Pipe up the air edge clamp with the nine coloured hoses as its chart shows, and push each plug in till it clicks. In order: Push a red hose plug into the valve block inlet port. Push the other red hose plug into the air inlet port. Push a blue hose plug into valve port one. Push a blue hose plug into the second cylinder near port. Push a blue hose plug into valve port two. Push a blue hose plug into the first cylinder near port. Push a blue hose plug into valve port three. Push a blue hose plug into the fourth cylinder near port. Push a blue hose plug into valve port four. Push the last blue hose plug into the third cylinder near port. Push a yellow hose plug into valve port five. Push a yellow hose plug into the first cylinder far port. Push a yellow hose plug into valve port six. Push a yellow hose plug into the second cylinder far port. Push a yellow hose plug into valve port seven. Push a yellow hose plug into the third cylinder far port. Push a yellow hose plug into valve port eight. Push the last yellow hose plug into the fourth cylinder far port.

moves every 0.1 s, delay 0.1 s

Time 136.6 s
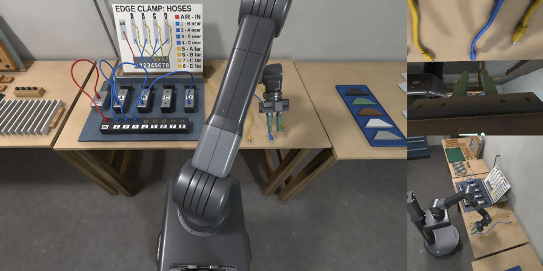C555 R574664366511570430599500515026e533547366 E500555

hold
R499499499
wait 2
R499504499500503500500
R499509498500506500500
R499512498500508500500
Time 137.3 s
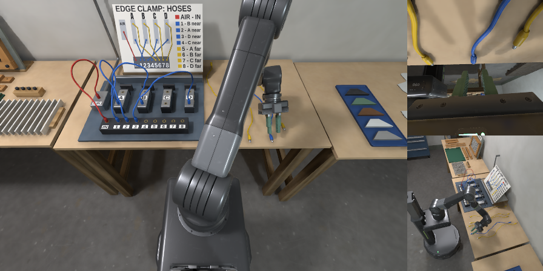C555 R574665366509570430599500513026e535549367 E500555

R499513498500508500500
R499514498500505500500
R499512499
R499507500
R499502500
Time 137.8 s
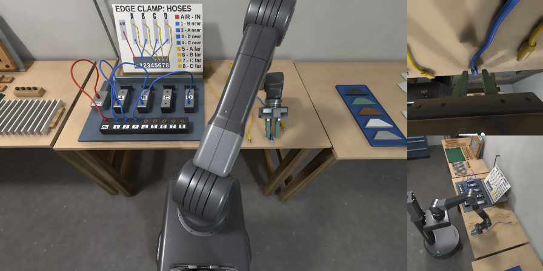C555 R574672366502570429600500504026e538554370 E500555

R499500499
R499499499501500500474
R499499499
hold
hold
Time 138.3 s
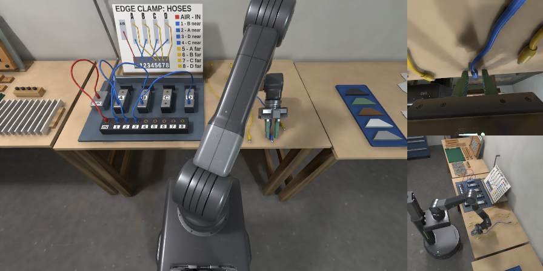C555 R574672366502571430600500504025e538554370 E500555

hold
hold
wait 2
R499486499
R497472499
R483465500505498503500
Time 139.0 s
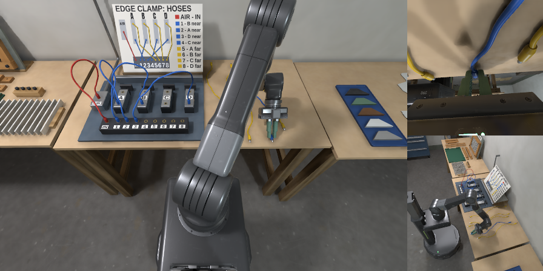C555 R573667365502571430600500504012e536550367 E500555

R467466501509495506500
R455470502512493507500
R450475502514492509500
R449478502515492510500
R449479502515492510500
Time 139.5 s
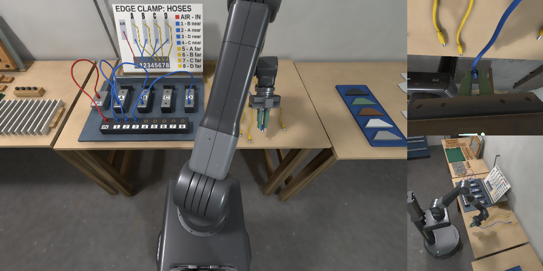C555 R554653367500583445598510516012e520528352 E500555

R448481502515492509500
R448483502516492509500
R449483502516492510500
R450484502515492510500
R449485502515492510500
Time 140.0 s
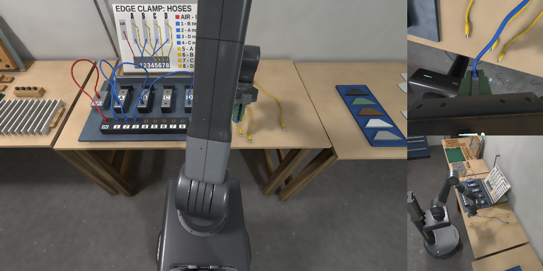C555 R524643368491596472591519537012e505514331 E500555

R449485502515492510500
R450486502515492510500
R450487503515492510500
R450489504516492510500
R450491504516491510500
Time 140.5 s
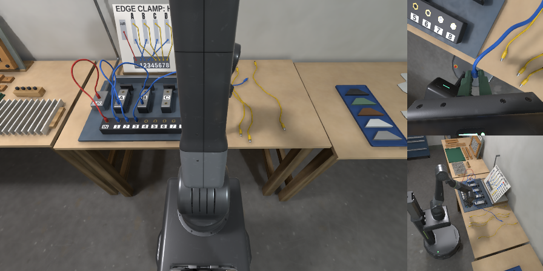C555 R497636370477597497580521556012e498508312 E500555

R450493505515491510500
R451495506515492510500
R451499507515492511500
R451502509516491511500
R451505510516491510500
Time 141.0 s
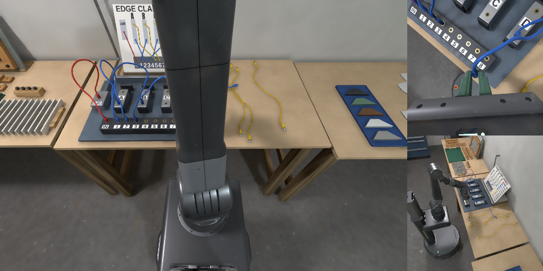C555 R473634373461591516568516572012e495507307 E500555

R451505509515492509500
R453505509515492509500
R455506509514492510500
R459509508513493509500
R464513508511494507500
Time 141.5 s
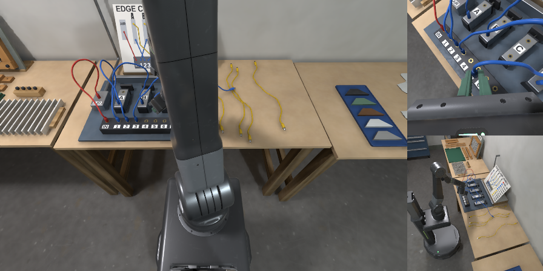C555 R446638377442575533553504585012e489510317 E500555

R473522508508496505500
R482529507505497504500
R490529506
R495523504
R498513501
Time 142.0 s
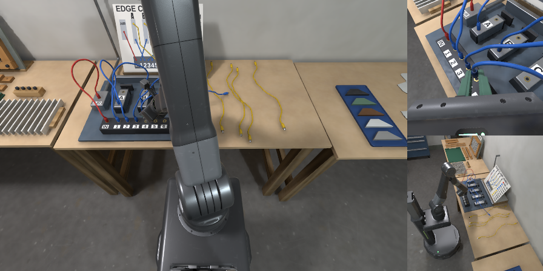C555 R437650380437569536549500587012e484519338 E500555

hold
hold
hold
hold
hold
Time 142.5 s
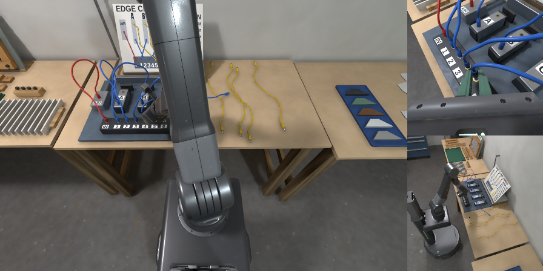C555 R437652380437569536549500587012e484520340 E500555

hold
R501505500
R501510500
R501511500
R501509499
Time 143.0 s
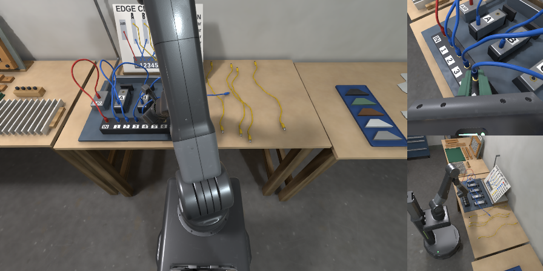C555 R437655380437569536549500587012e483522344 E500555

R500506499
hold
hold
hold
hold
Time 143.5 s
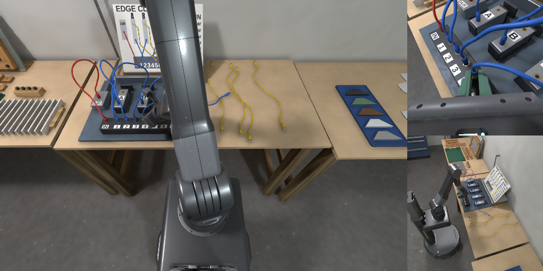C555 R437657380436569536549500587012e483524346 E500555

R501503499
R501506500
R500508500
R500509500
R500509500
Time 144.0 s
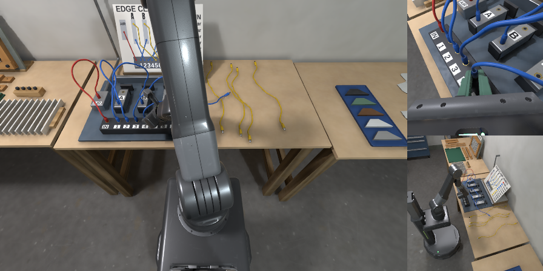C555 R437659380436568536549500587012e483526349 E500555

R501508500
R501509500
hold
hold
hold
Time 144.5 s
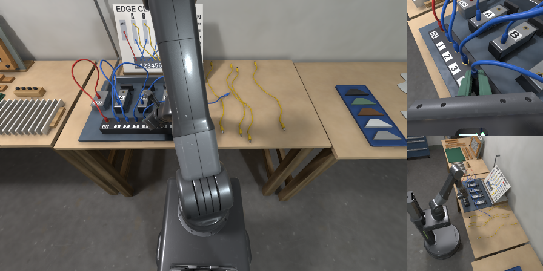C555 R437659381435567536549500587012e483527351 E500555

R501503500
R501499500
R501498500
hold
hold
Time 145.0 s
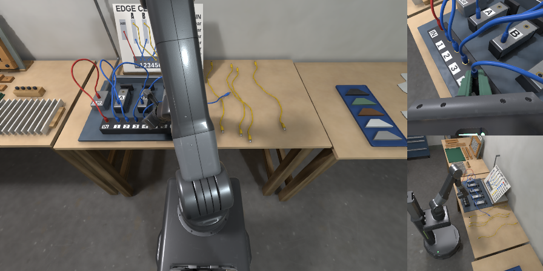C555 R437659380437569535549500587012e483525349 E500555

R501499500501500500514
R501500500
hold
hold
hold
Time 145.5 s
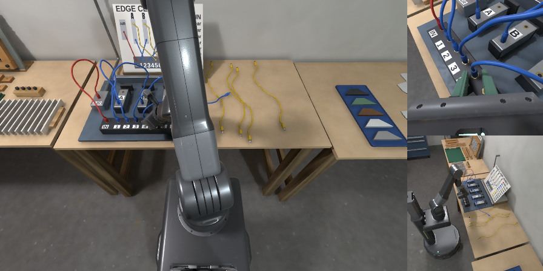C555 R437659380437569536549500587026e483526349 E500555

hold
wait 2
R508491495
R517480490500500499500
R525470485500499497500
R528466485500497495500
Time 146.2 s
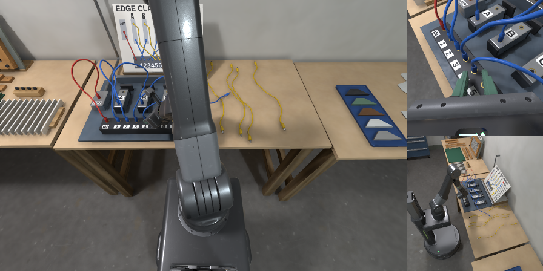C555 R445650376438570535548498588026e487518338 E500555

R529474490500495491500
R530485498500493487500
R530493504500492485500
R531496507500492484500
R532499508500491483500
